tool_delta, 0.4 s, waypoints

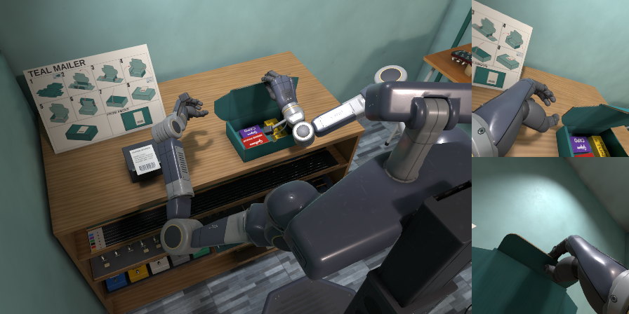R 110 766 1021, -39 31 87, -12 -95 28, 0, tips 15 42 123, 22 53 126, 8 54 125, -10 43 56, -22 42 51. L -107 841 965, 70 50 52, 60 0 -80, 24, tips 15 -27 124, 24 -66 125, 6 -66 125, -10 -40 66, -21 -39 60. Base. Camera 1839, 1 75 66, 100 -1 0

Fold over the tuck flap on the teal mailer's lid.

R500469507475500499500t503528486i497481491m496485492r500500500l501499501 L500500500500500500499t500500500i500500500m500500500r500500501l500500500 B500499500
